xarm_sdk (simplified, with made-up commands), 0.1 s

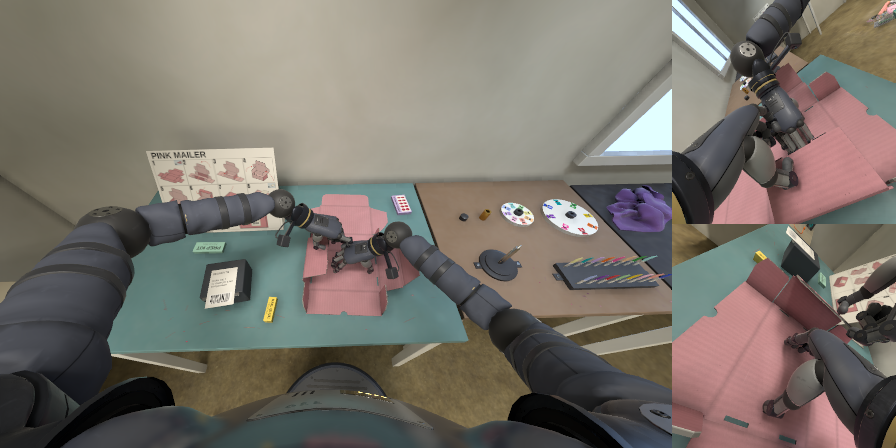R 466 -44 815, 1 2 -100, 3 100 2, 96, tips 15 -8 122, 21 106 124, 4 110 125, -12 107 121, -27 103 103. L 490 21 907, -4 -17 -99, 0 99 -17, 29, tips 16 -17 106, 16 -78 107, 6 -44 74, -10 -40 66, -22 -39 60. Base. Head 2 52. Camera 123 1 1498, 62 2 -79, 3 -100 0
right.set_servo_cartesian([466.3, -43.7, 815.4, 178.8, 0.4, 178.2])
right.set_gripper_position(850)
right.move_thumb(15.3, -7.7, 122.2)
right.move_index(21.4, 105.7, 124.2)
right.move_middle(4.0, 110.2, 125.4)
right.move_ring(-12.4, 107.2, 121.4)
right.move_little(-27.5, 103.3, 102.8)
left.set_servo_cartesian([489.7, 20.8, 907.1, -170.3, -2.2, 179.5])
left.set_gripper_position(253)
left.move_thumb(15.7, -17.1, 106.5)
left.move_index(16.0, -77.6, 107.3)
left.move_middle(6.0, -43.6, 74.4)
left.move_ring(-10.0, -40.3, 66.2)
left.move_little(-21.6, -39.0, 59.5)
base.move(0.0, 0.0, 0.0)
head.move(1.9, 51.9)

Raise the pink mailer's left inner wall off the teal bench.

right.set_servo_cartesian([463.7, -45.2, 804.0, 180.1, -0.4, 178.3])
right.move_thumb(17.2, -8.6, 122.3)
right.move_index(20.9, 105.9, 124.3)
right.move_middle(3.3, 112.3, 125.4)
right.move_ring(-12.5, 107.4, 121.3)
right.move_little(-27.7, 105.0, 102.5)
left.set_servo_cartesian([491.0, 46.8, 919.0, -170.2, -2.1, 179.7])
left.set_gripper_position(258)
left.move_thumb(15.8, -16.5, 106.3)
left.move_index(16.1, -77.5, 107.1)
left.move_middle(6.0, -43.3, 74.2)
left.move_ring(-10.1, -40.5, 65.9)
left.move_little(-21.2, -38.3, 59.5)
head.move(1.8, 51.9)
